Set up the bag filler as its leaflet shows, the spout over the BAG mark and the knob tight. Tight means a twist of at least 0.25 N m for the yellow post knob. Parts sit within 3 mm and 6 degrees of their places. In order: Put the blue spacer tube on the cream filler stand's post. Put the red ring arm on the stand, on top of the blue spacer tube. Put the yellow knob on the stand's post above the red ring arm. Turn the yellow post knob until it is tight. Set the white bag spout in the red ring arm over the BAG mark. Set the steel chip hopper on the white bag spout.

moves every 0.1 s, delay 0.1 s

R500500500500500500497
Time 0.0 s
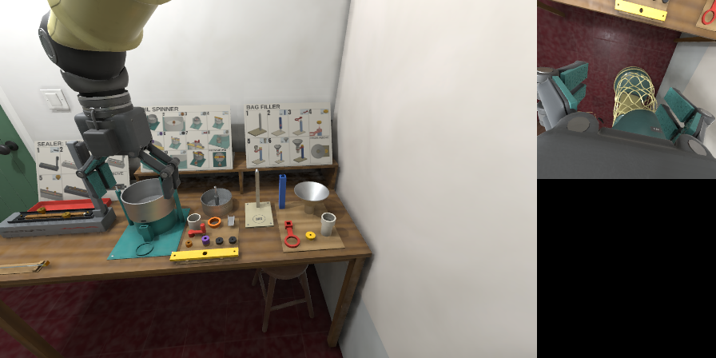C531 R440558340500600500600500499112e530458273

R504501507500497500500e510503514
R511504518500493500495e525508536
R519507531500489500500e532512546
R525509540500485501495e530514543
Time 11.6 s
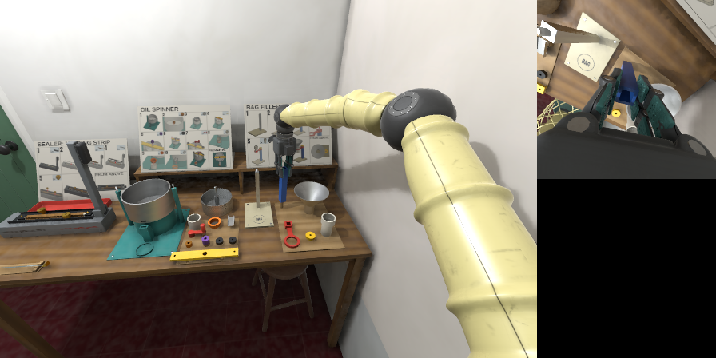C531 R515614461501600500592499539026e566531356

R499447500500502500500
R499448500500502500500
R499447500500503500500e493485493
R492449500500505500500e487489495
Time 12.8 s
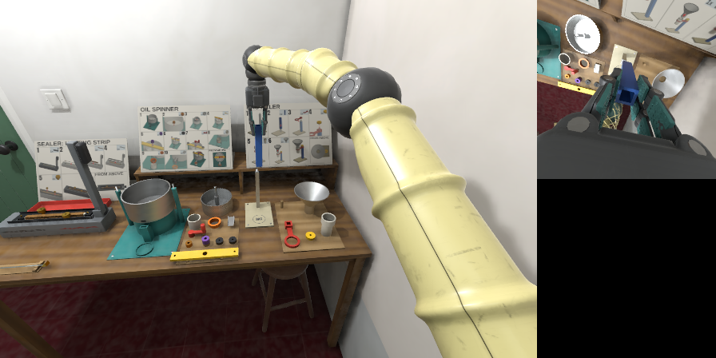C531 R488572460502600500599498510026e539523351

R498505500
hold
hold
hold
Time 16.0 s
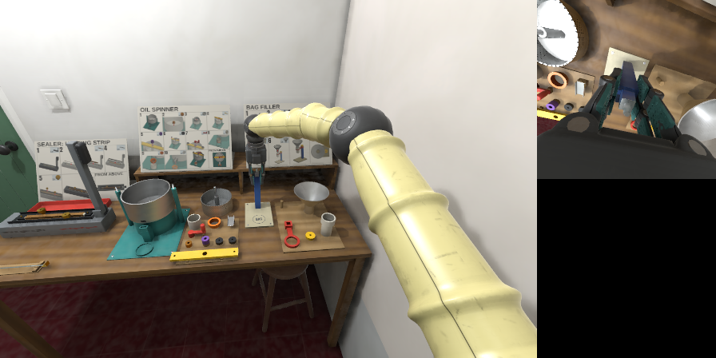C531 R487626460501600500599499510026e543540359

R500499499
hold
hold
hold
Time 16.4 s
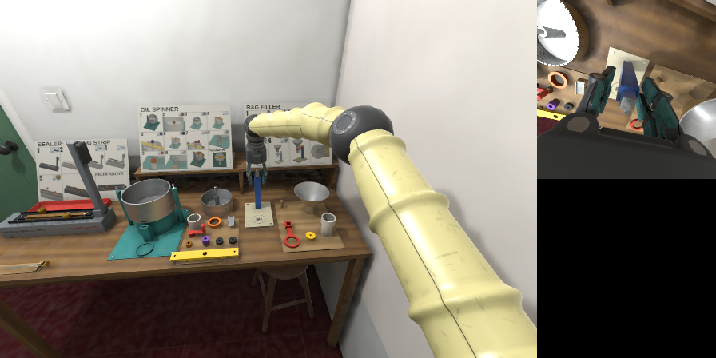C531 R487626460501600499599499510046e543539359

hold
Re496497499
R500500500e489493496
Re484490495
Re482490494
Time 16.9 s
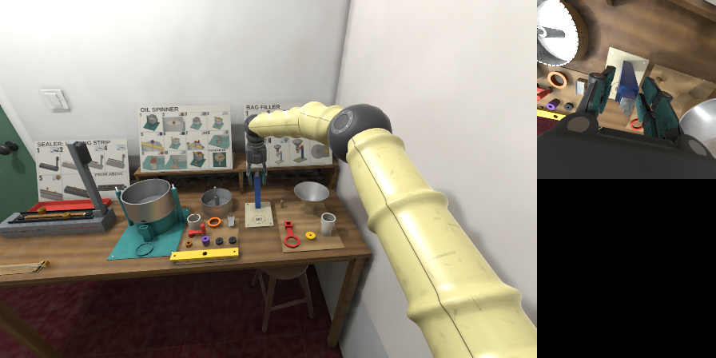C531 R487626460501600499599499510046e541538358

R500499500e481490494
Re481492494
R500500500e482492494
Re486495496
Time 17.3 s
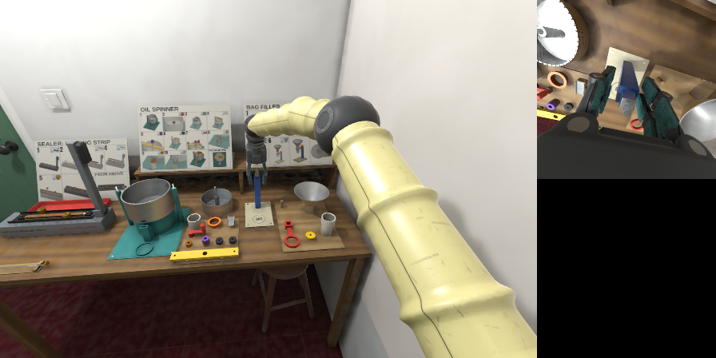C531 R487626460501600499599499510046e534534355

hold
hold
R501497500
R500486500
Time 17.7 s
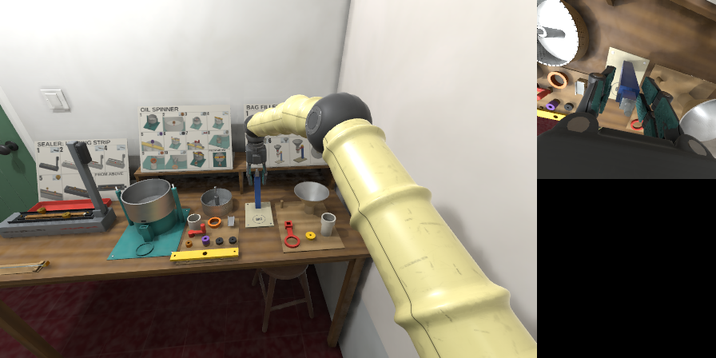C531 R487626460501600500599499510046e530533354

R499472500
R500457499
R503451496500500500503
R515464485
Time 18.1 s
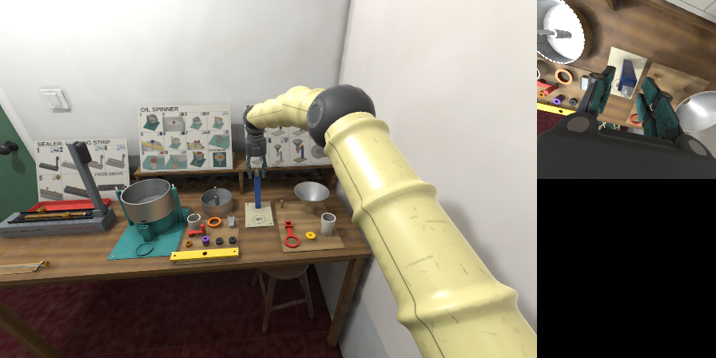C531 R487615460501600500599499510046e530528352

R528483473500500500504
R537499465
R539508463e534461479
R536516464e532471483
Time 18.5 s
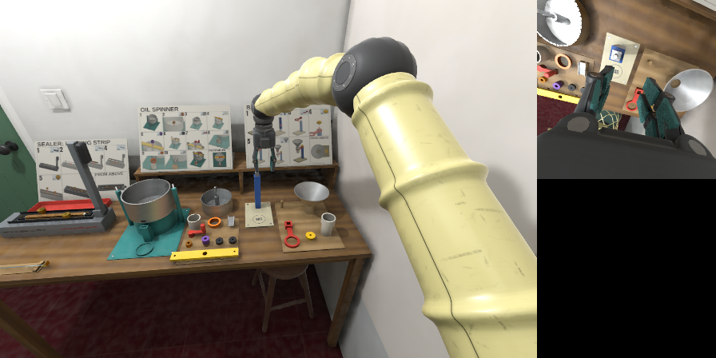C531 R497606451501600500599499510050e539510344

R534523466499501500503e527479486
R531531469e522487491
R527537473e517495497
R522544480e512504503
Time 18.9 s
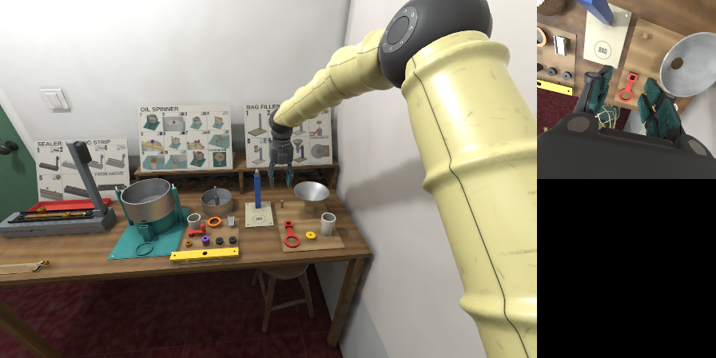C531 R512615436501600500600499510053e551500338

R516549485e506512509
R510552491e501518514
R505551494e498522516
R502541497e497520514
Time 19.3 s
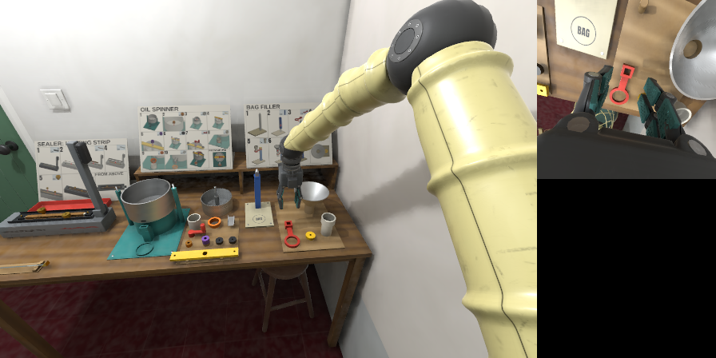C531 R520636429501600500600499510053e555504341

R501529499e497515510
R500514500e498508505
Re499503501
hold
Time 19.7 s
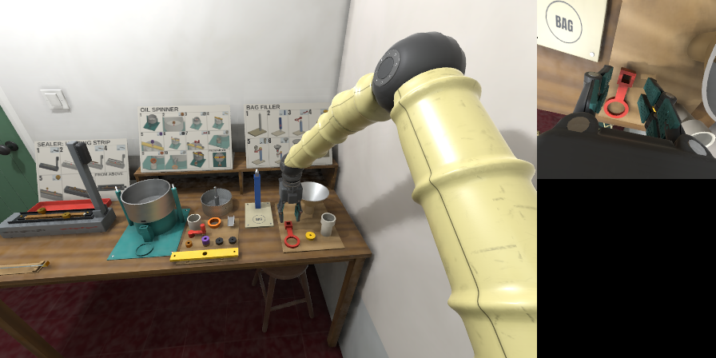C531 R520650429501600499600499510053e554511346

hold
R500511500
R500522500500500500497
R500526501
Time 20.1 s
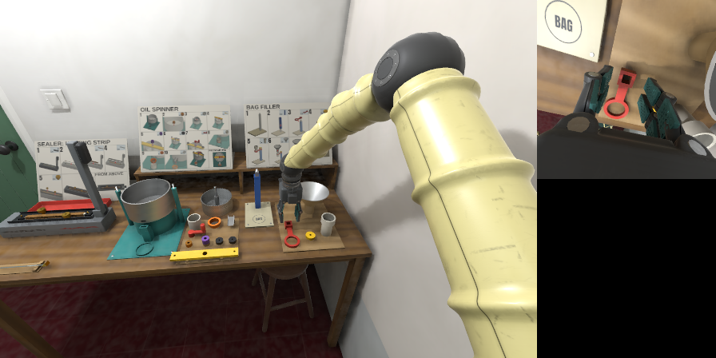C531 R520651429501600500600499510053e553512347

R500521501
R500511499
R500503499
hold
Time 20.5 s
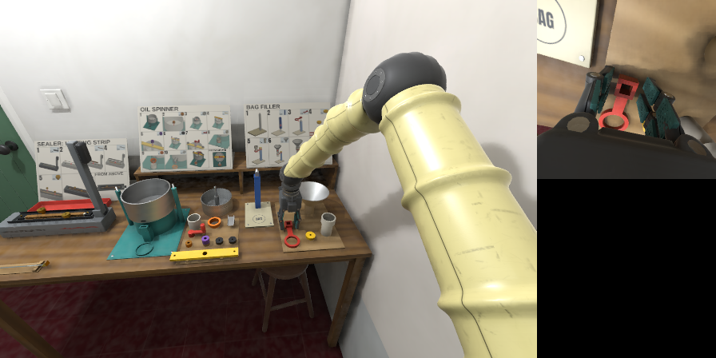C531 R520660429501600499600499510050e552518350

R500500500500501500460
R500500500500501500460
R500500500500500500460
R500499500500499500464
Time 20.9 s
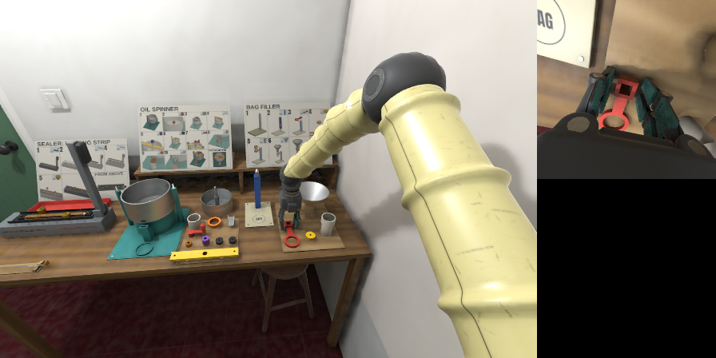C531 R520660429501600500600499509036e552517350

hold
hold
hold
hold
R500487500
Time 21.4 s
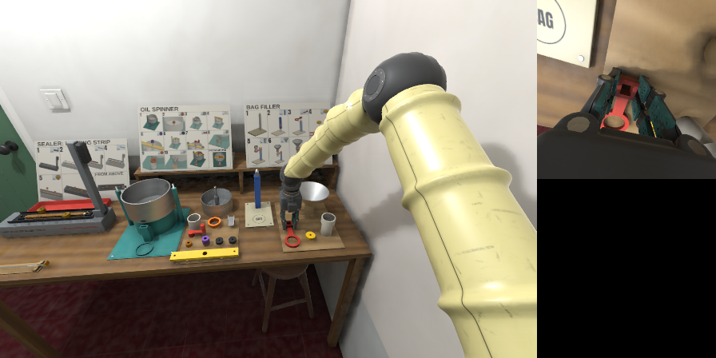C531 R521660429501600500600499510030e552518350

R500472500
R499456499
R499449499e507472482
R499446500e508472481
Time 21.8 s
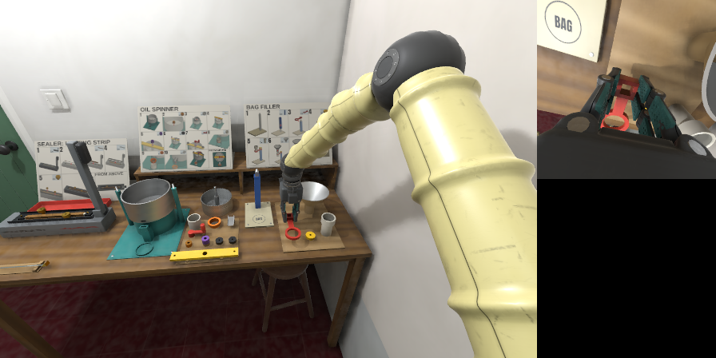C531 R520646429501600500600499510030e553511346

R499446502e506474482
R496447505e503478483
R492448508e499483486
R485452513e494490492
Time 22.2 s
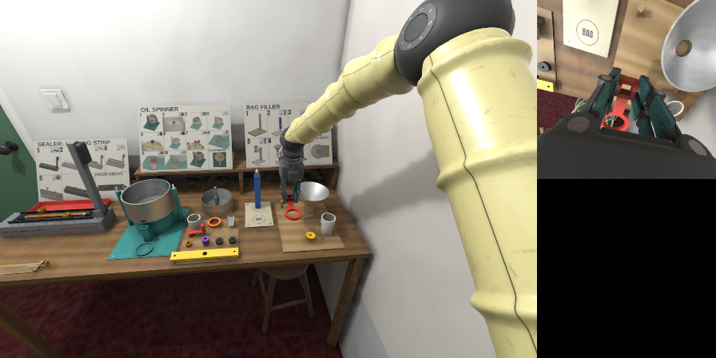C531 R519623430501600500600499509030e556500338

R479456520e488498499
R472466527e481508507
R467475532e476518513
R464485535e472527518
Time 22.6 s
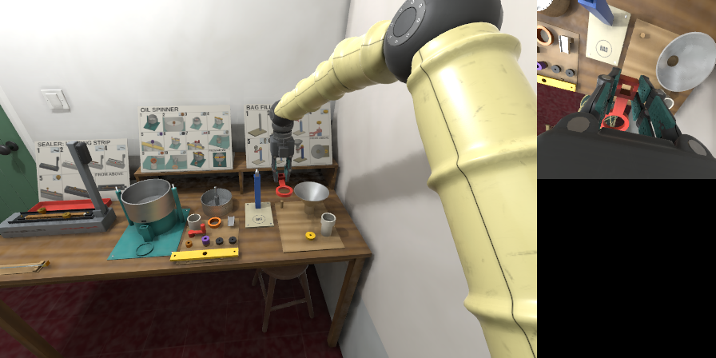C531 R509606439501600499600499509030e551499337

R462491537e470535522
R461497537e468541523
R463501535e468545523
R473508526e476538517
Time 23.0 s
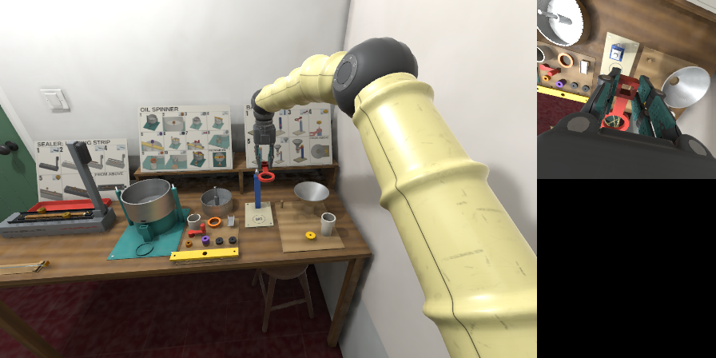C531 R493602454501600499600499510030e538513346

R484513516e485527511
R494510507e494513505
R499505502e499504501
Re501500500
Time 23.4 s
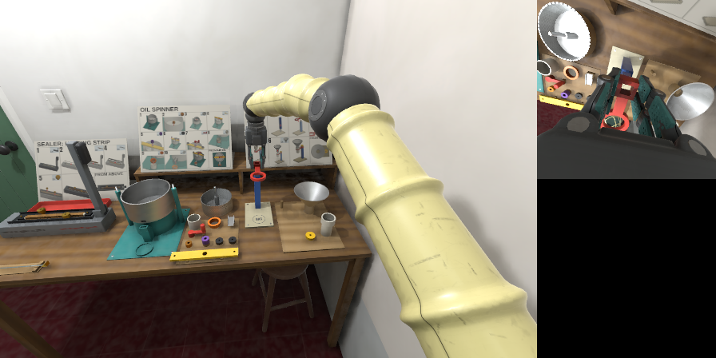C531 R487606461501600500600499510030e530526351

R500500499
hold
hold
R499504499
R499507499
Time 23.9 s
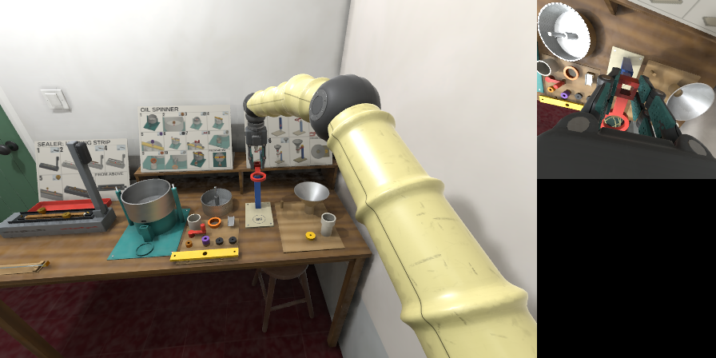C531 R487607461501600500600499510030e531525351

R499509500
R499508500
R499508499
R499507499
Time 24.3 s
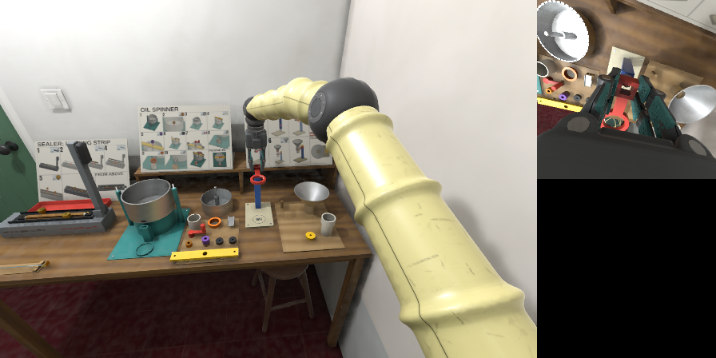C531 R487610460501600500600499510030e530527352

R500507499
R500509500
R500511500
R500510499
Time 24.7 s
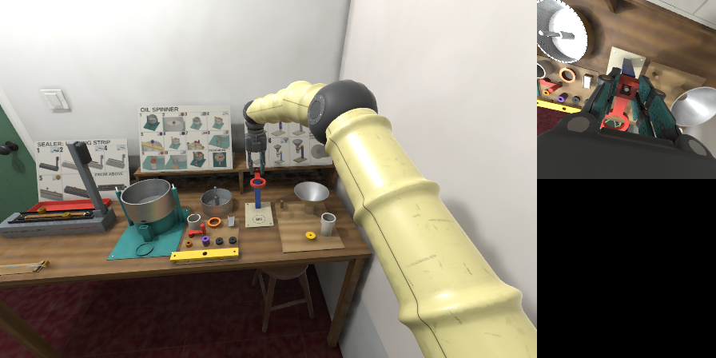C531 R487614460501600500600499510030e530528352

R500505499
hold
hold
R500500499500500500520
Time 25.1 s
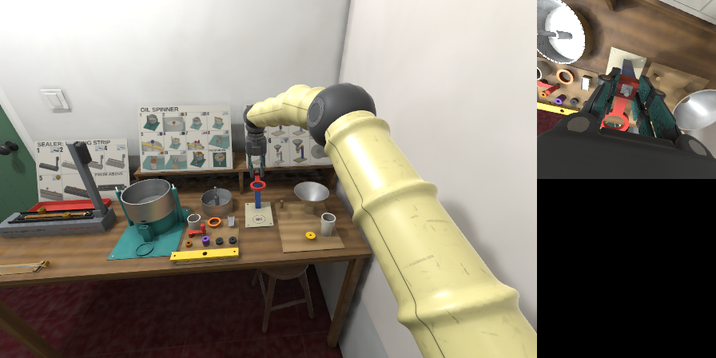C531 R487617460501600500600499510030e530529353

hold
hold
hold
hold
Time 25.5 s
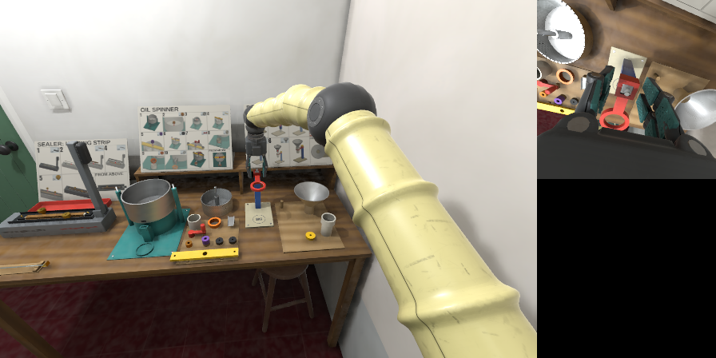C531 R487617460501600500600499510050e530528353

hold
R499493500
R499482500
R500474500
R500473500
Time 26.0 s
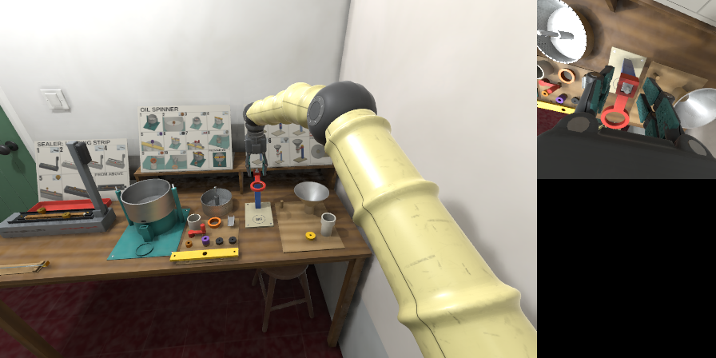C531 R487614460501600500600499510050e530527352

R500482500
R500493500
hold
hold
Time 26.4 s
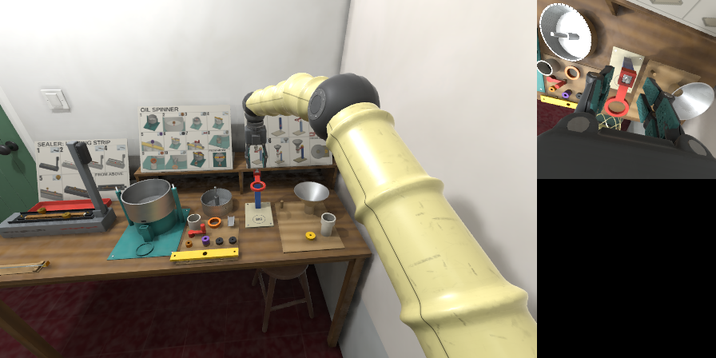C531 R487606460501600500600499510050e530525351

hold
Re491499497
Re484497495
Re482497494
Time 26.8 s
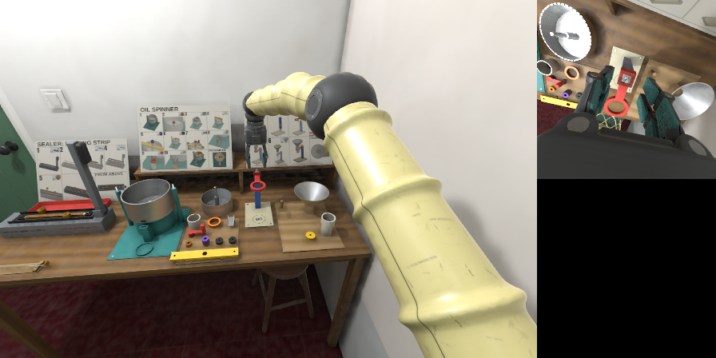C531 R487606460501600500600499509050e529524350

Re482498494
hold
hold
hold
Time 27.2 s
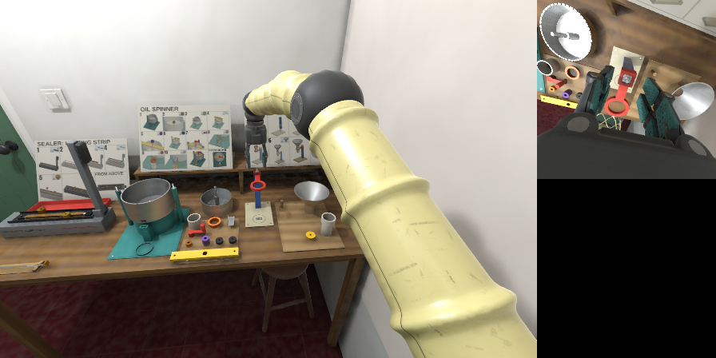C531 R487605460501600500600499510050e522523348

hold
R500500500
hold
R503500498500499500500
R510498490500493499500e503483493
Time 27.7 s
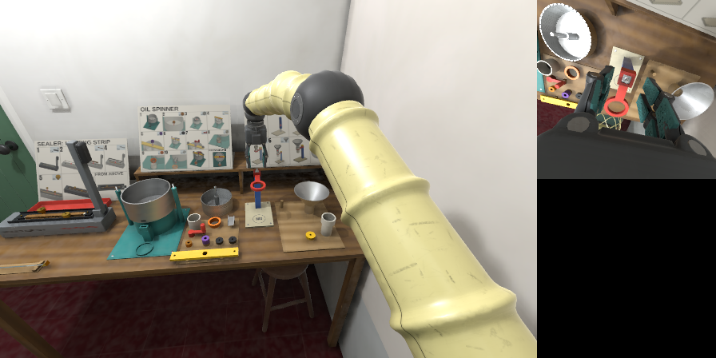C531 R487605460501600500600499510050e522523348

R520497481500486499500e511470488
R530502471499479499500e522463484
R537509466498475499503e529463483
R539513464498473499500
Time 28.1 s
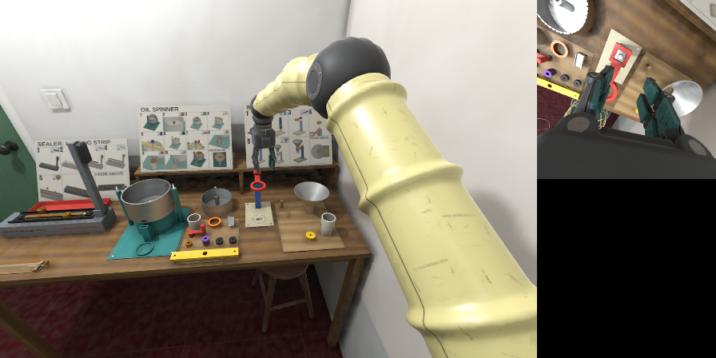C531 R497606451503600499594498533050e528513344

R538513464498473499500
R539513463498473499500
R539512464498473499500
R539513464498473499500
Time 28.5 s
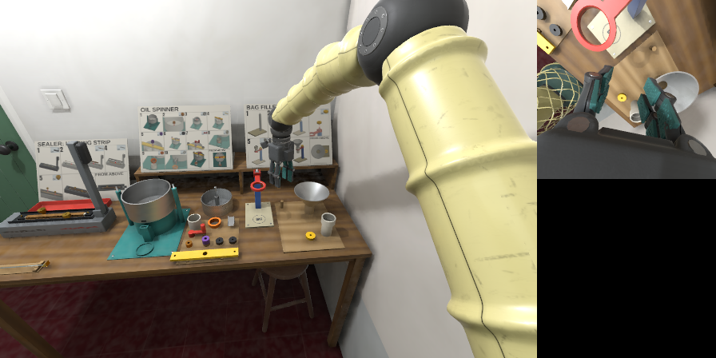C531 R514613436504600499574498568053e542499337

R538516465498474498500
R536521467498475498500
R533528470498477499500
R529536475499481499500
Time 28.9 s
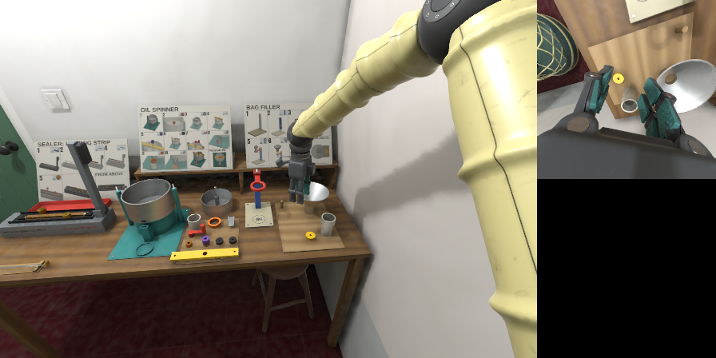C531 R530621421507600498542499591053e558492332

R523543481499486499500
R515548487499491499500
R509547493500495500500
R505539497500498500500
